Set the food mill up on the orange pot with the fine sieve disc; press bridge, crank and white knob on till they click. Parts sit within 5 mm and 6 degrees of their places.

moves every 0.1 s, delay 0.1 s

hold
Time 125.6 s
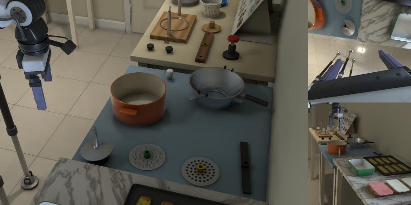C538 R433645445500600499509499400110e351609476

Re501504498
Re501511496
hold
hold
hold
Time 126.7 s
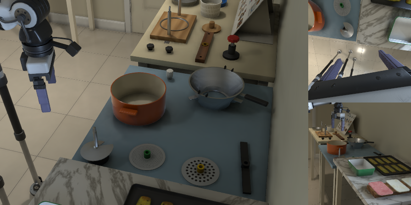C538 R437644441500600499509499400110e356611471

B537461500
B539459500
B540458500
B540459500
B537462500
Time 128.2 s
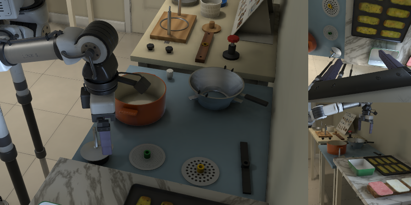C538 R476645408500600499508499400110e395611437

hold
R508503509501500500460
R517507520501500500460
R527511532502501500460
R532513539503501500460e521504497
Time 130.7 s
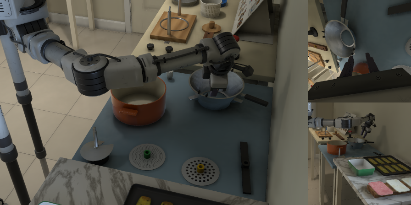C538 R554684504500590543497543410036e467637456

R517528530502501499500e517515516
R509524521e510512510
R503515510e503507503
hold
hold
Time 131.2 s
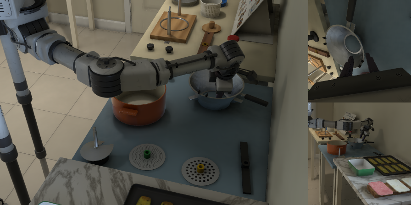C538 R559694514501590544497544410036e472642461

R500499499501500500500
hold
hold
hold
R502509498
R504518498500501500500
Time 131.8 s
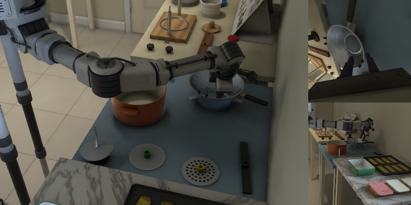C538 R559694513502589545497545411036e472643461

R505527502
R504529508
R501528511e505512506
R500523510
R500513506
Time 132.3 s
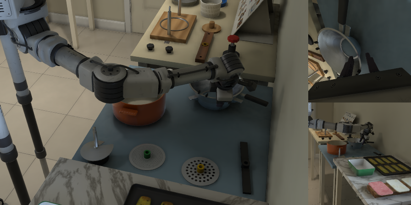C538 R561706515502589545496545411036e474649463

hold
hold
R500499500500500500464
hold
hold
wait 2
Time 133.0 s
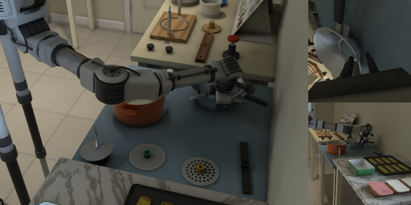C538 R561709517502589545496545411032e474650464

hold
hold
hold
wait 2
R497491500
R493479500
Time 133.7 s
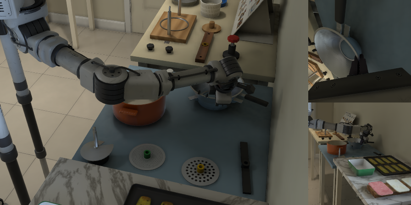C538 R561709517502589545496546411002e474650464

R484464502e489480486
R475456502e482476479
R466455501
R462458499501500500500
R460460498
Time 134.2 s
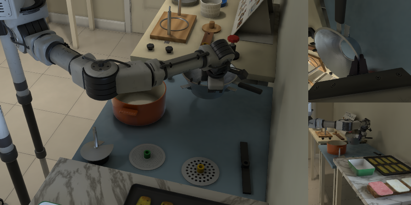C538 R551693517502590544496544410002e467641456

R458462496e469481477
R457465494e466483477
R455467491502499500500e464486478
R454470489502495500500e464491480
R452473486501490500500e466494483
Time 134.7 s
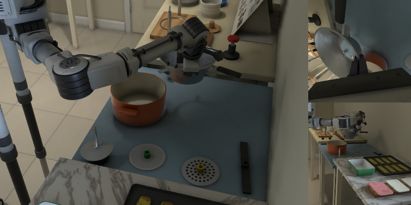C538 R530676515502590543496543410002e451631445

R450478483501485500500e465497484
R449485481501482500500e465502485
R450495480502483500500e465508486
R455505482502485500500e466514487
R467514488502490500500e475516491
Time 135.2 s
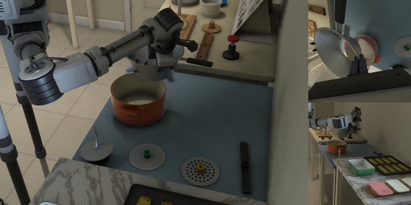C538 R505667507491590542518543412002e434630437

R481518495e485514495
R493512500
R498505500
R500499500501499500500
R500498500502499500500
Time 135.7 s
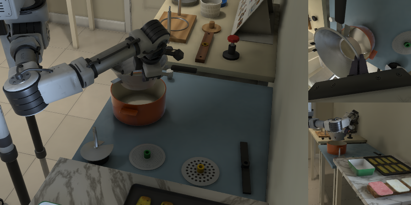C538 R496674504487590542526544414002e427635434

hold
hold
R500508501502500501500
R500518502503500501500
R501529502504500501500
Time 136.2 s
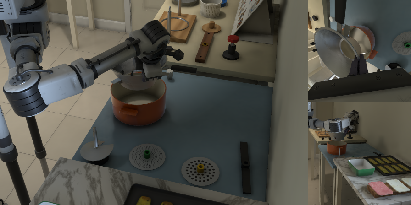C538 R496675504487590542527544414002e427636434

R501533502
R500531502e499514500
R500525501e498511500
R500518500e498509500
R500513500
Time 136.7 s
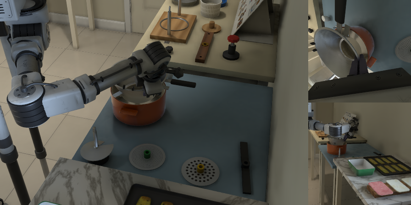C538 R496690505486589544526547415002e426645434

R499508500
R500501500
hold
hold
R500500500500500500524
hold
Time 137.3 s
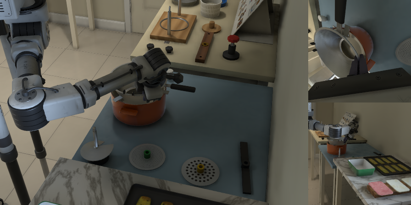C538 R496694505486588545526547416002e426647434

hold
hold
hold
hold
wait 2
R502490495500500500522
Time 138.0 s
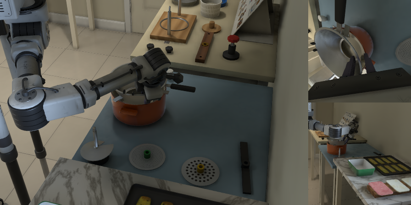C538 R496694505486588545526547416026e426647434

R503480488500501500500
R505474478498503500500
R505477468494506499500
R505490457488511497500e482476497
R503505448483516496500e473475496
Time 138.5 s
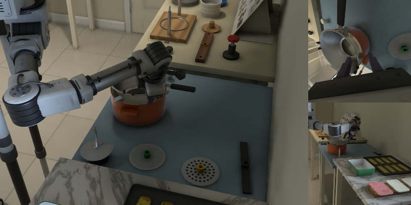C538 R498684494489591541522542412048e422639433

R501518445479520497500e476476498
R499525446477522499500e481480499
R499532452479520500500e489487500
R499534459482517501500e496493500
R499532475489510501500e501501500
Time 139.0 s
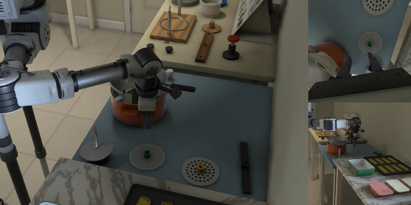C538 R498696468500600508490508401048e413631432

R499527489494505500500e503505500
R499516498
R500506500
R500500500
hold
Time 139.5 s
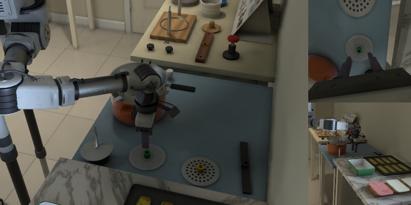C538 R498705464500600500483500401048e414633432

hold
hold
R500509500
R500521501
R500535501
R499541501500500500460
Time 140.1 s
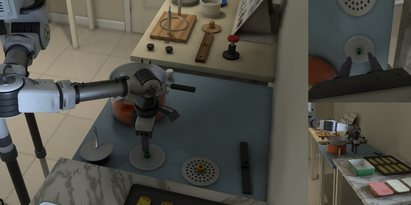C538 R498712464500600500483500401048e415637432

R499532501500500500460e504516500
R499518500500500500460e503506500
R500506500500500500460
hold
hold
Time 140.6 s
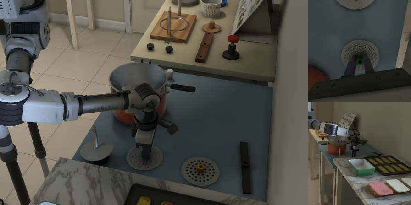C538 R497721463500600500483500401021e416641432

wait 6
R502488502
R504474503
R507458507
R510450512e510474503
R511446518500501500500e512471504
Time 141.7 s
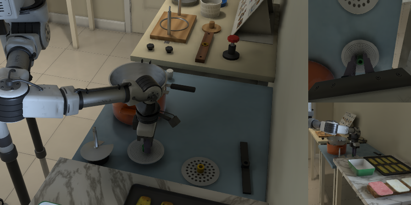C538 R499712465500600500483500401021e416637432

R508447523500502500500e514472506
R503450530500503500500e512474506
R499454536500503500500e513475507
R494460542500503501500e514475508
R489467546500503501500e514479508
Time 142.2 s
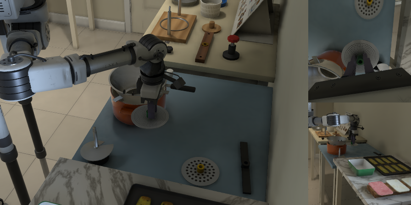C538 R502686478501600500479500402021e422623435

R486473549500504500500e515480509
R483479551500504500500e516481510
R483485554501503500500e521483512
R483491555501502501500
R485498555501502501500e536503512
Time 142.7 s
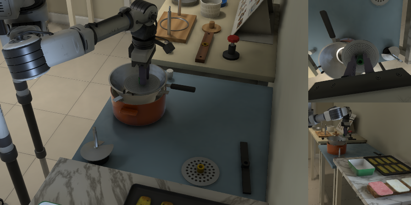C538 R495673503500600499474500404021e431613440

R487506551500502500500e539509513
R492516537e531510511
R496521520e518506507
R499515507
R500506501
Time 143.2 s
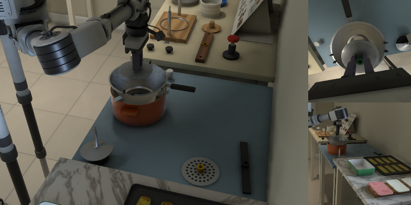C538 R490678525500600499471499404021e447615446

hold
hold
hold
R502511500
R505524499
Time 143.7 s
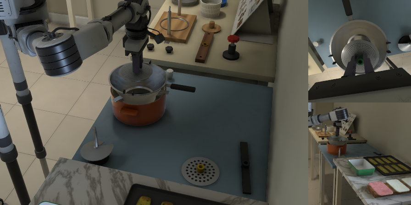C538 R490679525500600500471500404021e447615446

R506538499
R505545499e508520498
R502543500e508519500
R500536500e507516501
R499527500e504513499
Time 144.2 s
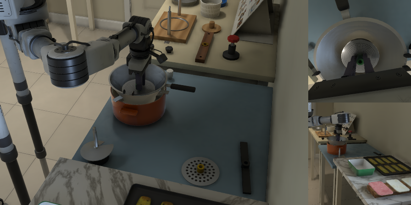C538 R492699525500600500471500404021e451624446

R499519500501500500500e503510501
R500510500
hold
hold
R500502500500500500521
hold
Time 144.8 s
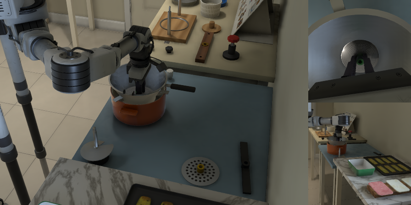C538 R492705525500600500471500404021e452628446

hold
hold
hold
hold
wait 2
Re499506498
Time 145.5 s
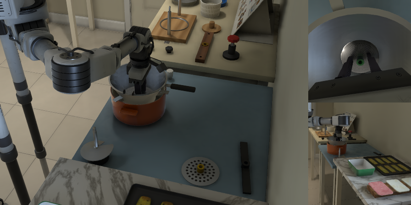C538 R492706525500600500471500404042e452628446

Re499519497
Re498531495
R501500500e499535497
hold
R500499500500500500496e497534498
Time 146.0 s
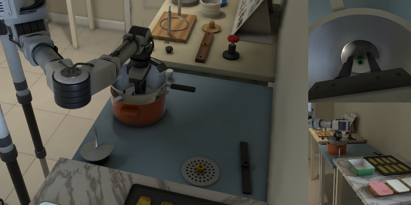C538 R492706525500600500471500404042e452638444

R500489499e498526500
R499477498e497507498
R497463491
R493454483
R490452473
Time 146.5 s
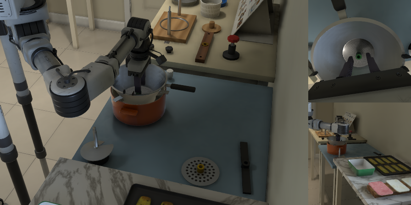C538 R491695522500600500471500404038e450644443

R485455466
R481462460e457493483
R479467456499501500500e452498483
R477474453
R474479450
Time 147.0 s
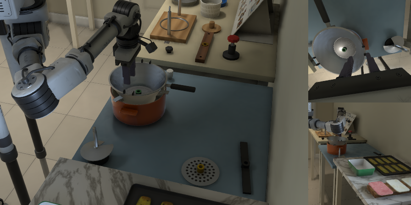C538 R482674504500600500471500404038e431638435

R472486449500501501500
R471493449
R471501449500502500500
R470507449e439521505
R472516452e444524509
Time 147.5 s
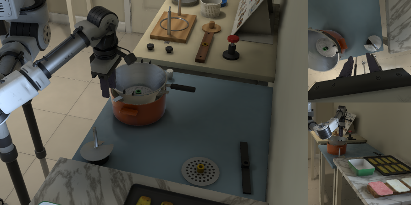C538 R468670478500600501469501405038e401644432

R474525457e451527513
R482530471e467535512
R491529485e485538510
R497521496e500529507
hold
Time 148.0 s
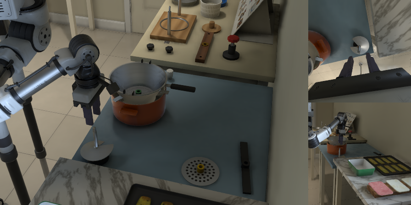C538 R458682463500600501469501405038e380660437

hold
hold
hold
R498512502503502509500e504483495
R496524503506503518500e510469491
R495537503506502519500e509462491
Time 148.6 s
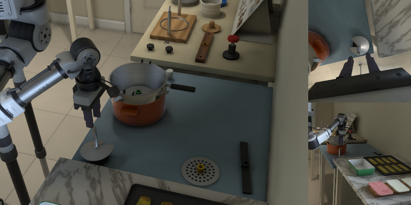C538 R458685463496600502468500405038e381661437

R496542504505501514462e507466494
R497533503503501507500e504476497
R499517501e502484499
R500506500e499493500
hold
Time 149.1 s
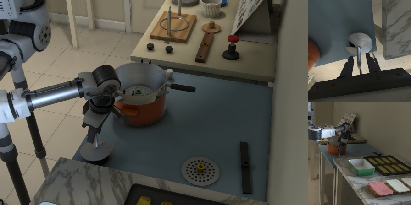C538 R456701464475596509465500406029e384647434

hold
hold
R500487500e500478499
R501473501e501454500
R503457507e506443502
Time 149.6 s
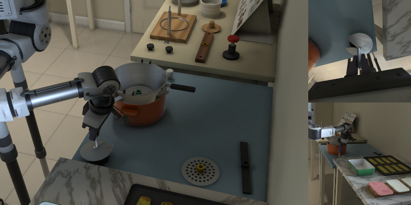C538 R456698464476597509465500406011e384638434

R507450515e513454503
R513449525500499501500e522465501
R517453531e531472500
R520458537500498500500e537474501
R521462541500498500500e541474503
